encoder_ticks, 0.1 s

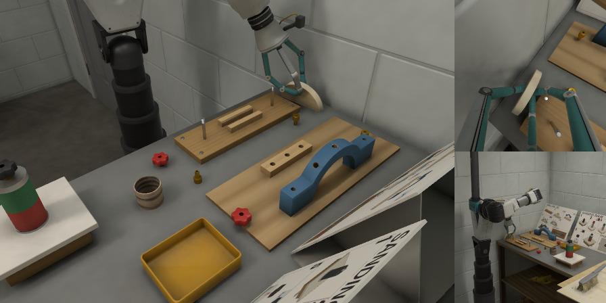R joints 101 -13 -111 89 -108 50 11, 417 335 45, 31 38 -87, 26 -91 -31, 12, tips 0 -17 198, 5 8 196, -5 8 196. Torso joints 373. Camera 1062 -261 517, -69 39 -62, 52 85 -4
3198,1901,782,3058,822,2613,2169,12,0,-17,198,5,8,196,-5,8,196,373

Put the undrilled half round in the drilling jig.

3212,1916,792,3074,841,2615,2143,0,0,-1,193,-3,-2,191,3,-2,191,373
